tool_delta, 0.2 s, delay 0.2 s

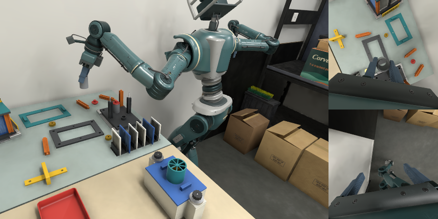R 506 396 1619, 0 100 0, 88 0 -48, 110. L -294 362 837, -36 93 -2, -4 0 100, 33. Base. Camera 613, 5 49 87, 99 -11 0

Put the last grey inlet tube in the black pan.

R500500500 L408539494489498531467 B500500500
